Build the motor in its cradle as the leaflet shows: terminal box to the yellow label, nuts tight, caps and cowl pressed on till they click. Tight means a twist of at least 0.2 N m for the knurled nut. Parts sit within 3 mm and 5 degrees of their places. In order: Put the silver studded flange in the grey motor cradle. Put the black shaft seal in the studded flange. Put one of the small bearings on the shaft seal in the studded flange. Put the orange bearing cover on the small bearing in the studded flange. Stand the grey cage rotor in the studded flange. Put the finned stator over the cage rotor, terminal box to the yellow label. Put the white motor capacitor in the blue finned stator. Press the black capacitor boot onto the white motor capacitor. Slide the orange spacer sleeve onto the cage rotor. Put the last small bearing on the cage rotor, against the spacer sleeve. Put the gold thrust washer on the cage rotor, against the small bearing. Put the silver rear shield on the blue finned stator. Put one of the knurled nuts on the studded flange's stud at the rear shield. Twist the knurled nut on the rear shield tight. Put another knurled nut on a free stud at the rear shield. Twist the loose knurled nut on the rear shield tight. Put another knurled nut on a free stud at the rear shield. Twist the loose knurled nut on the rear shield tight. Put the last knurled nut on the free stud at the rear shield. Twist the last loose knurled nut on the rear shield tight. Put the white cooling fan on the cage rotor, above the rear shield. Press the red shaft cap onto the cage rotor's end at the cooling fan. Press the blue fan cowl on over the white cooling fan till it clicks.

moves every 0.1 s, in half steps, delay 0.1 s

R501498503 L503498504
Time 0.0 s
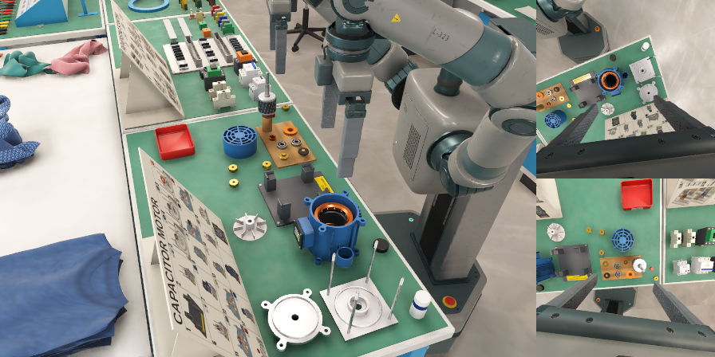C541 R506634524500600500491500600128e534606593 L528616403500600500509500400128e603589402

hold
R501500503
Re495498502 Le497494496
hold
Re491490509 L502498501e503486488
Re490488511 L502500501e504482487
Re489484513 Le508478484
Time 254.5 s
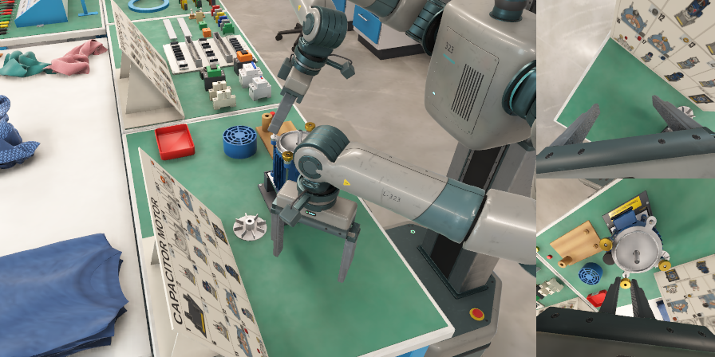C541 R504648467465593509474500403024e515571544 L519671384500600500411500545122e596608347

R503504503
R501508503
R501512503
R501512503
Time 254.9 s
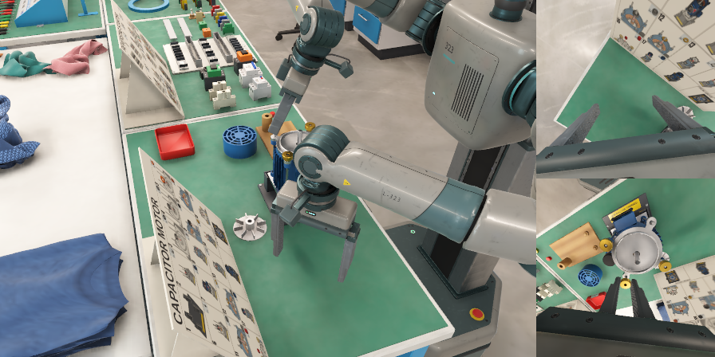C541 R504649467467594509474500403024e514572545 L519671384500600500411500545122e596608347

R503512503
R503514503
R501514503
R501514503
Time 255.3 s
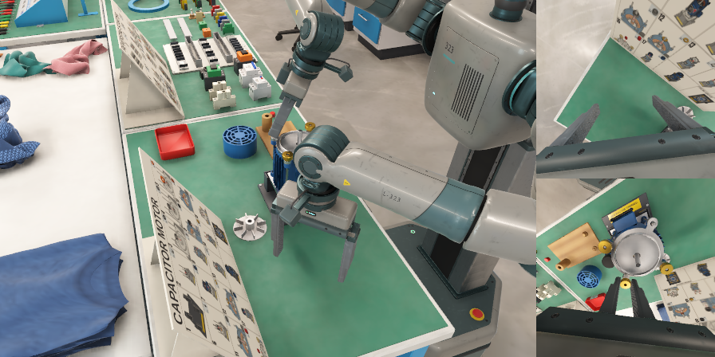C541 R504652467467594508475499403024e514573544 L519671384500600500411500545122e596608347

hold
R501498503
hold
hold
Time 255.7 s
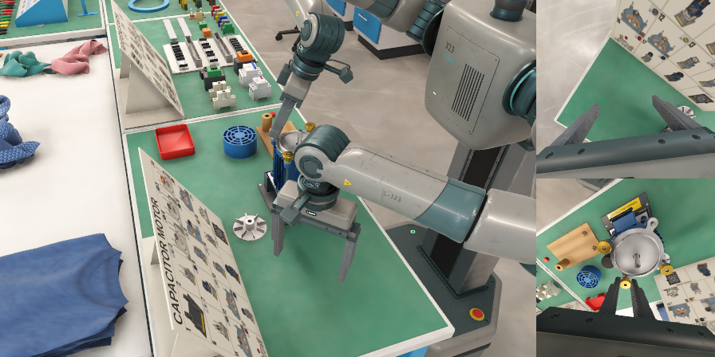C541 R504652467467594508474500403024e513573544 L520671384500600500411500545122e596608347

hold
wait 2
R501498504500500500515
R501498504500500500509
hold
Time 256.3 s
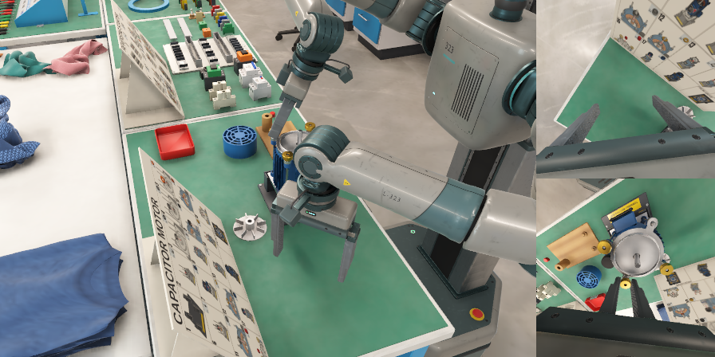C541 R504652467467594508474500403029e513573544 L519671384500600500411500545122e596608347

hold
R503498503499498497500
R501498503497490491500
R501498503497478482500
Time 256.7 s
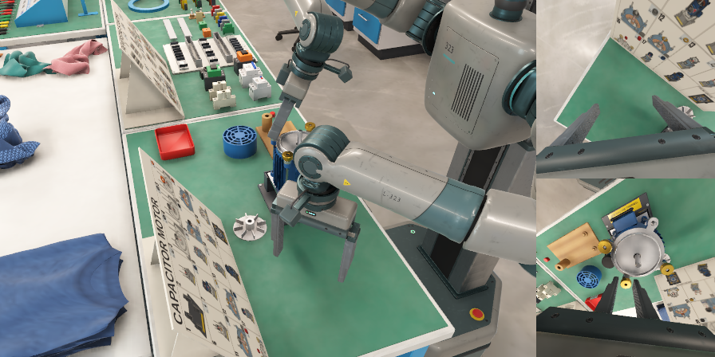C541 R504652467468594508475500403033e513573545 L519671384500600500411500545122e596608347

R501498503498454474500
R501498503498430468500
R501498503501408466500
R501498503503396465500e481552532
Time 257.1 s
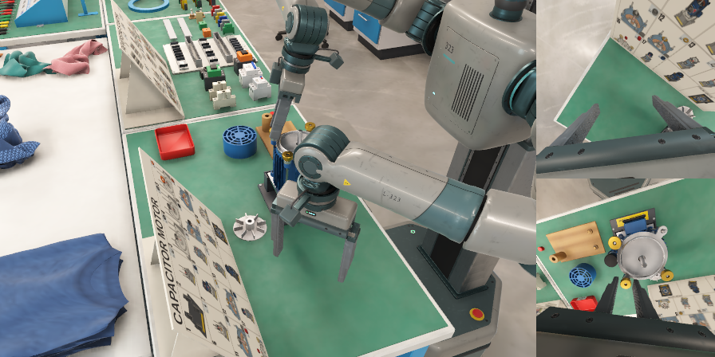C541 R504652467480598501500501400033e511578550 L519671384500600500411500545122e596608347

R501498503508386469500
R502498501511382474500
R504500501510382482500e489536484
R504500501505386491500
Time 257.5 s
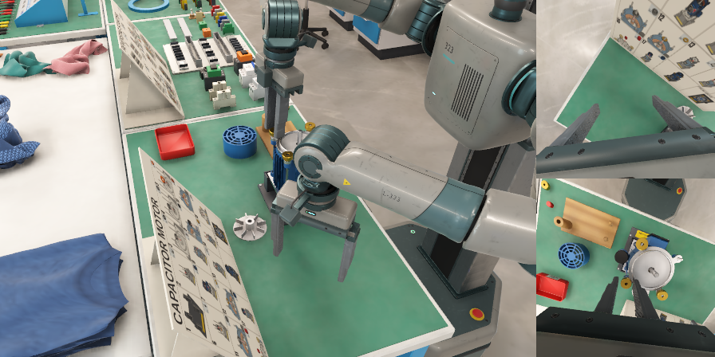C541 R504652467497600499557500418033e509585554 L519671384500600500411500545122e596608347

R501500503503396497500
R501500503500412500500
R501500504500442500500
R501500503500468500500
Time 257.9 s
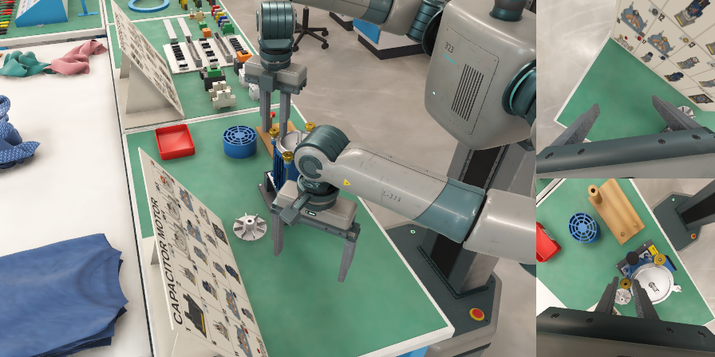C541 R504652467500600500591500459033e507589552 L519671384500600500411500545122e596608347

hold
hold
hold
hold
R501498503500548500487e503488497
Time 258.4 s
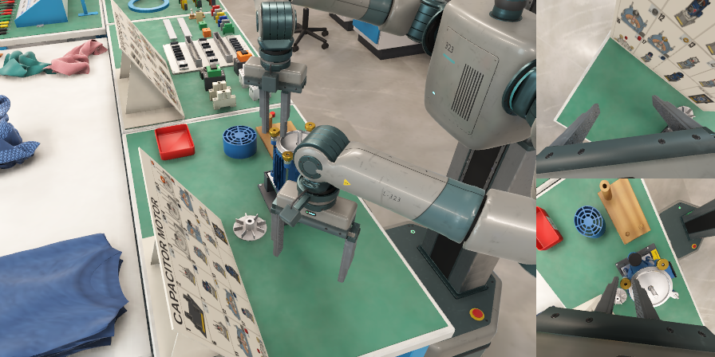C541 R504652467500600500595500468033e507591552 L519671384500600500411500545122e596608347

R501498503500594500500
R501498503500634500500e508472501
R501498503499648502500
R501498503500654500495
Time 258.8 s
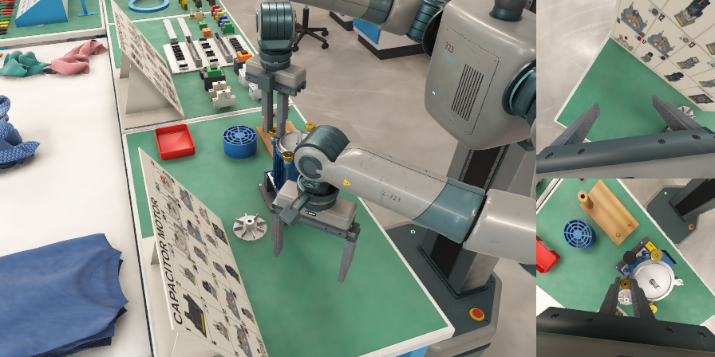C541 R504652467500600500577500436024e508588552 L519671384500600500411500545122e596608347

R501498503500656500500e509470497
R501498503500658500500
R501498504500658500500e512464496
R501498504500660500500
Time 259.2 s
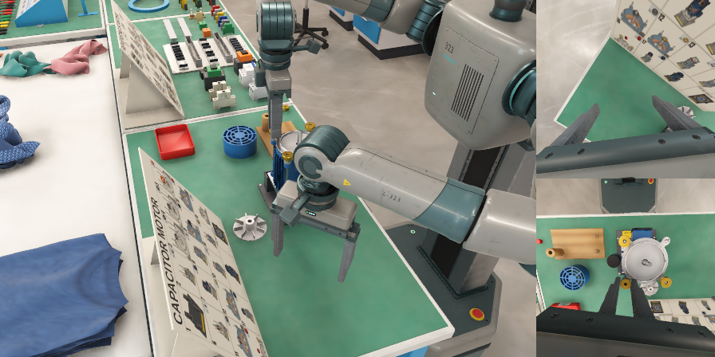C541 R504652467500600500504500400024e509583553 L519671384500600500411500545122e596608347

R501498504500660500500e515460492
R501498504502662501500
R501498504502664501500
R501498504500666500500e516462489
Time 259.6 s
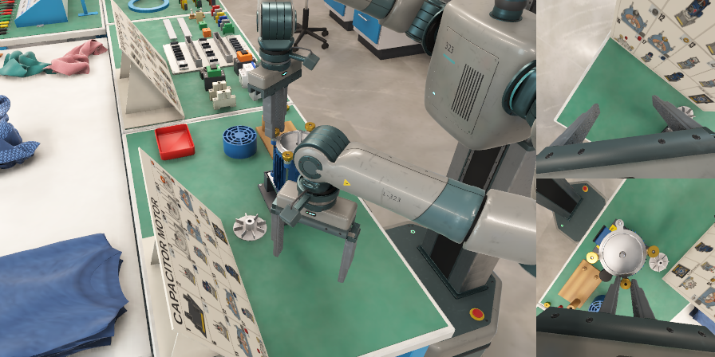C541 R504652467500600499427500432024e511577552 L519671384500600500411500545122e596608347

R501498504500666500500e519458487
R501498504501666498500
R503498505501664498500e523454482
R503498505501664498500
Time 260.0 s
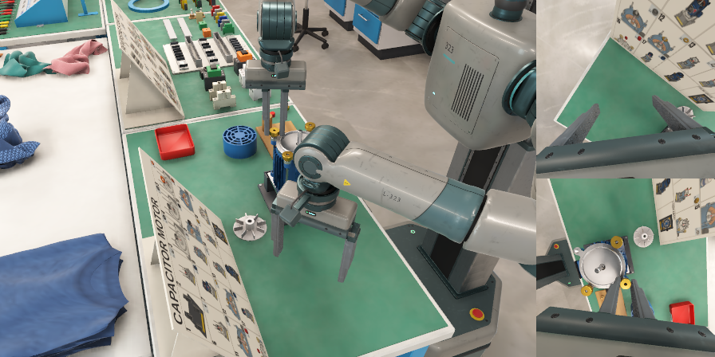C541 R504652467500600499401500514024e514571551 L519671384500600500411500545122e596608347

R503498505501664498500e528450478
R503498505501666498500
R503498505501666498500e532450473
R503498505500666500500
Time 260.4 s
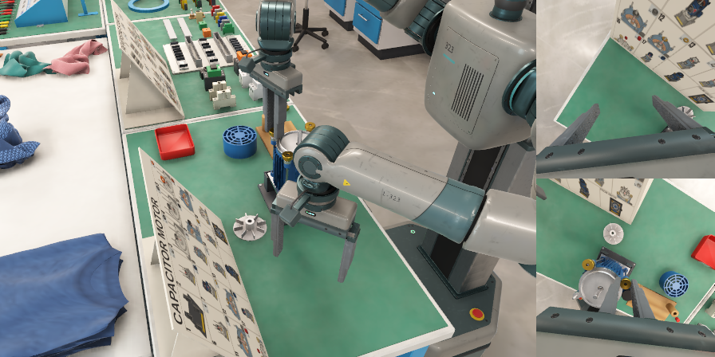C541 R504652467500600499449501586024e519563549 L519671384500600500411500545122e596608347

R503498503500666500500e539448467
R503498503500664500500
R503498503501664498500e546448456
R503498503501664498500
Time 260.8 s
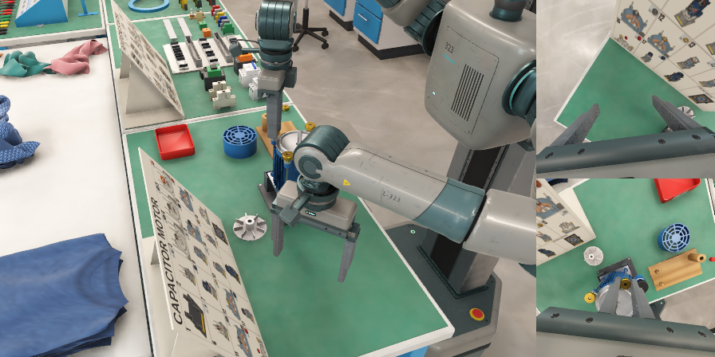C541 R504652467500600499535501594024e525554545 L519671384500600500411500545122e596608347

R503498503501664498500
R503498503502634501500e542460455
R503498503502588501500
hold
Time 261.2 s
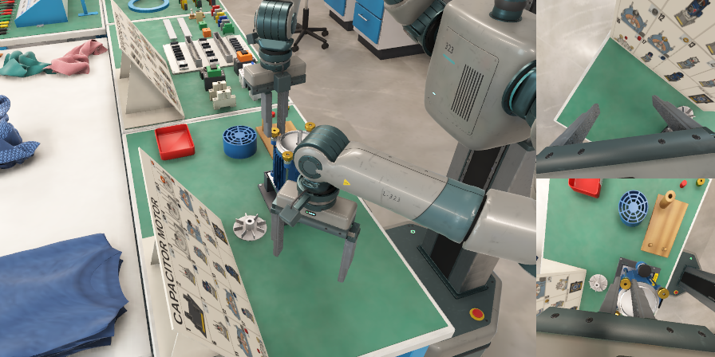C541 R504652467500600499594500535024e532546539 L519671384500600500411500545122e596608347

hold
hold
hold
R503498503500492500515
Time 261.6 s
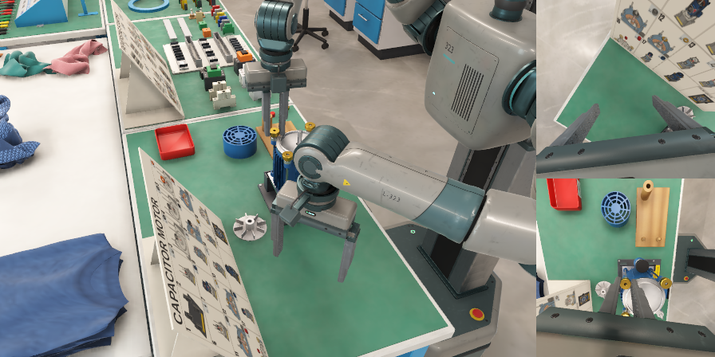C541 R504652467500600500599500517024e534544536 L519671384500600500411500545122e596608347

R503498503500450500508e447552537
R501498503500400500500e413592564
R499498504500362500500
R494498504498346499500
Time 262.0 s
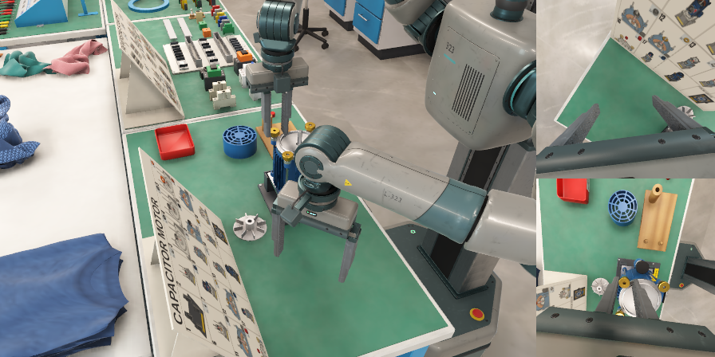C541 R505652467500600500593500537032e529549541 L520670383499600500411499545122e596608347

R497496503499340502500
R501496503499336502500e458566524
R501498503500334500500
R501500503500334500500e468556513
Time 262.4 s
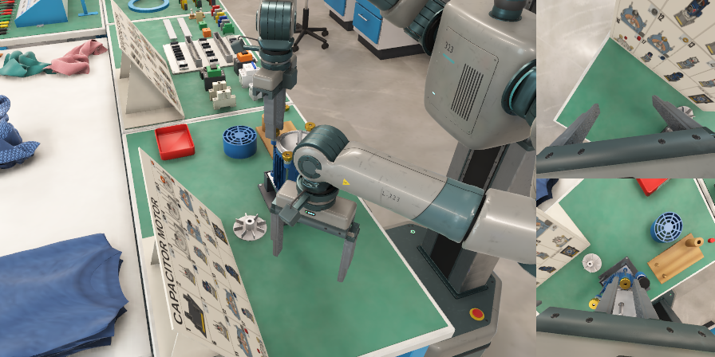C541 R504652467500600500534500594032e519562548 L519671384500600500411500545122e596608347

R499500502500334500500
R501498503500334500500e475550506
R501498503500334500500
R501498503500334500500e478548501
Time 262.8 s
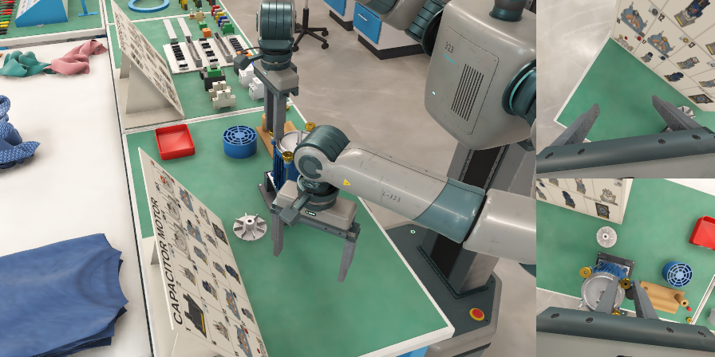C541 R504652467500600500447500585032e515570551 L519671384500600500411500545122e596608347

R501498503500336500500
R501498503499338502500e483542501
R501498503499340502500
R501498503499342502500e485538499
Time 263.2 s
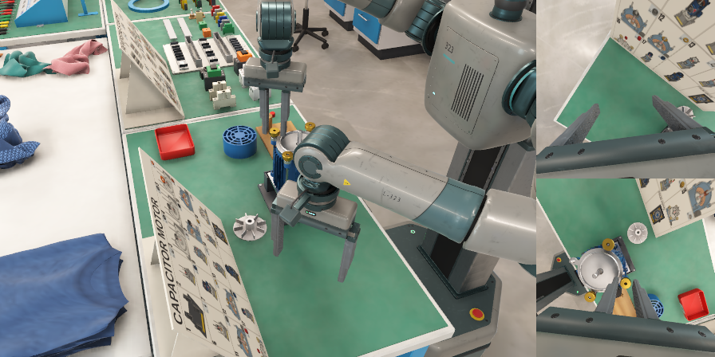C541 R504652467500600500401500513032e511577552 L519671384500600500411500545122e596608347

R503498503500342500500
R501498503500342500500e488536498
R501500503500342500500
R501498503500342500500e489534494
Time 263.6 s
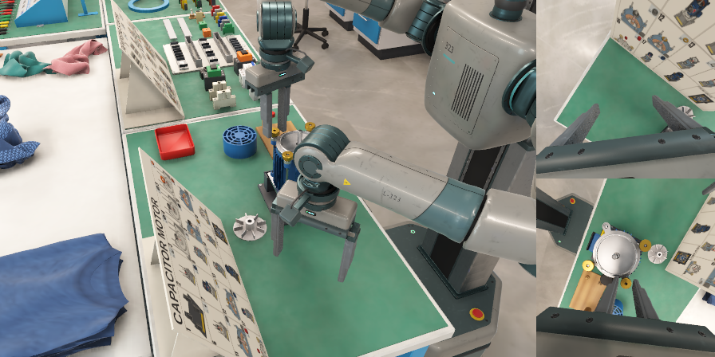C541 R504652467500600500425500433032e509583552 L519671384500600500411500545122e596608347

R501498503500344500500e494520500
R501498503499348502500
R501498503499352502500e494518498
R503498503500350500500
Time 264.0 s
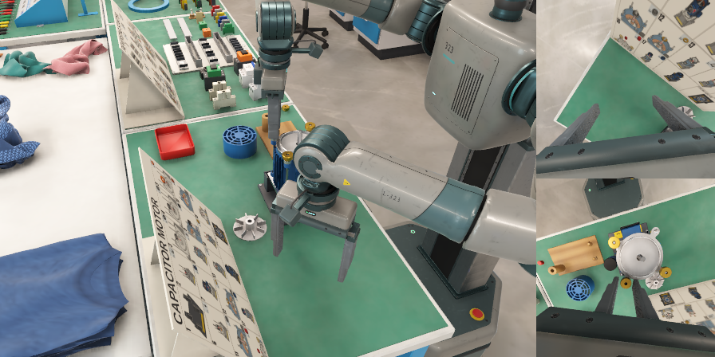C541 R504652467500600500500500400032e508586552 L519671384500600500411500545122e596608347

R501498503500346500500e493528496
R501498503500344500500
R501500503500352500500e493528496
R501498503500394500500
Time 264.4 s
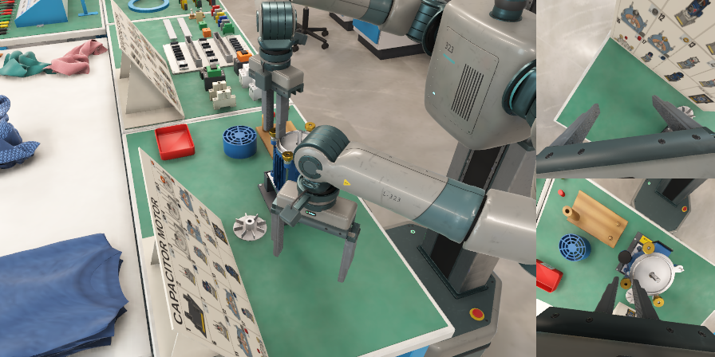C541 R504652467500600500573500432032e507590552 L519671384500600500411500545122e596608347

hold
hold
R501498503500492500500
hold
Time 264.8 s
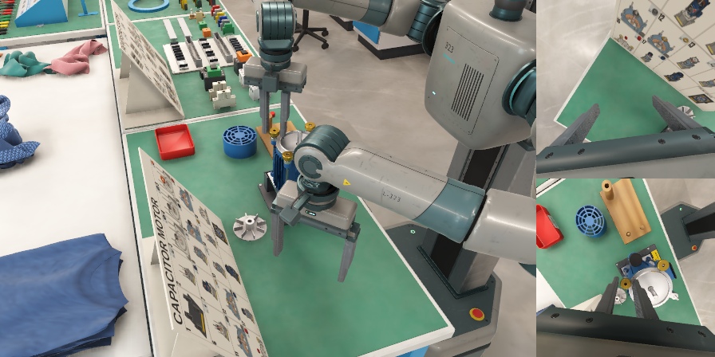C541 R504652467500600500596500471032e506592552 L519671384500600500411500545122e596608346

hold
hold
R501498503500548500488
R501498503500594500500e504486501
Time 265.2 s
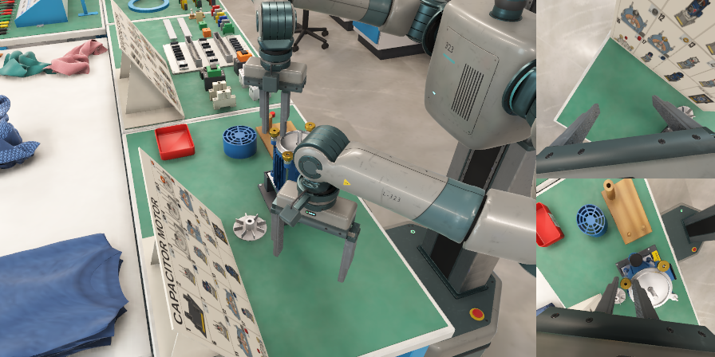C541 R504652467500600500596500472031e506593552 L519671384500600500411500545122e596608346

R501498503500634500500
R501498503500650500500e508474503
R501498503500656500495
R501498503499658502500e508470501
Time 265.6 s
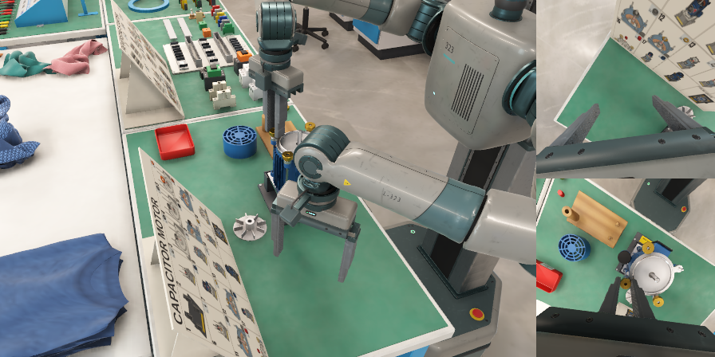C541 R504652467501600500557500418024e507590552 L519671384500600500411500545122e596608347

R501498503499658502500
R501498504500658500500e509468497
R501498504500658500500
R501498504500658500500
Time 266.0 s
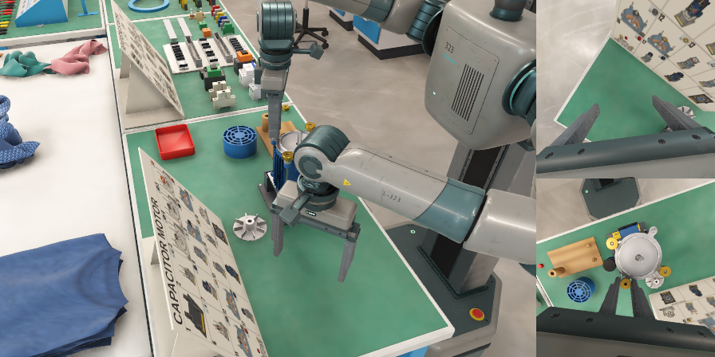C541 R504652467500600500476500403023e509585552 L519671384500600500411500545122e596608347

R501498504500660500500e512466496
R501498504500660500500
R501498504500660500500e515460492
R501498504502662501500
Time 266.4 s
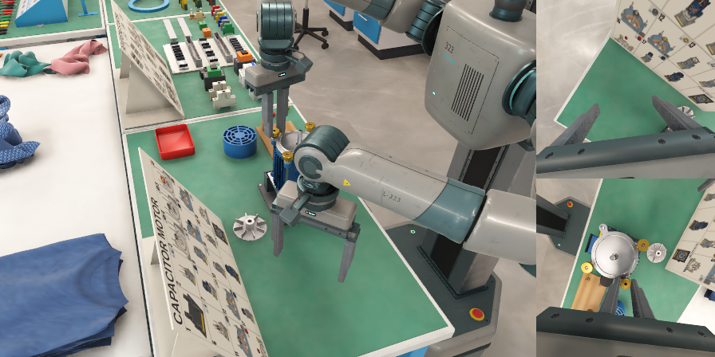C541 R504652467500600499411500455023e510580552 L519671384500600500411500545122e596608347

R501498504503664499500e518458489
R503498505501666498500
R503498505500666500500e521456488
R503498505500666500500
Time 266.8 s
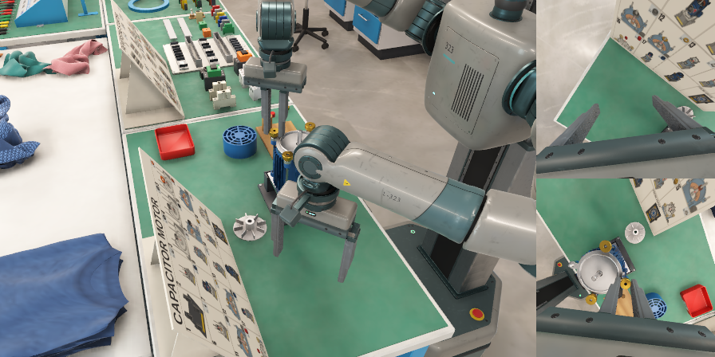C541 R504652467500600499409500540024e513573552 L519671384500600500411500545122e596608347

R503498505501666498500e525452481
R503496505501666498500
R503496505501666498500
R503496505500666500500e532450475
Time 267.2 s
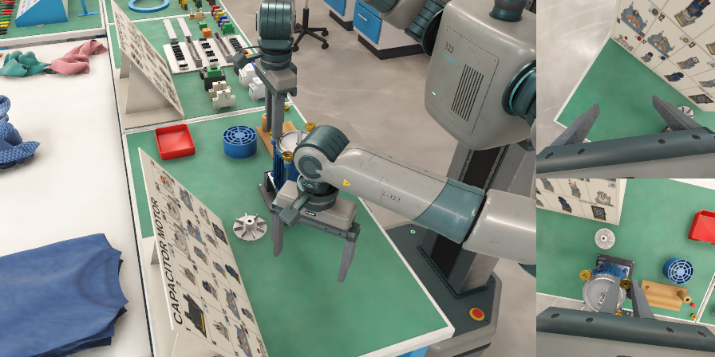C541 R503652467500600499474501597024e517566550 L519671384500600500411500545122e596608347

R503496503500666500500
R503496503500666500500e539446467
R503496503500666500500
R503496503500666500500e545446460
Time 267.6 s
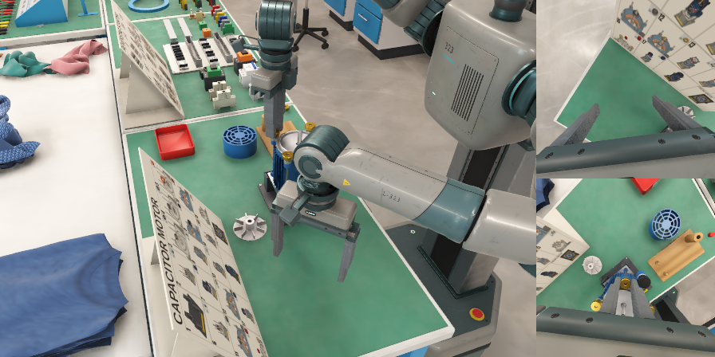C541 R504652467500600499559501581024e522557547 L519671384500600500411500545122e596608347

R503496503500644500500
R503496503500598500500
hold
hold
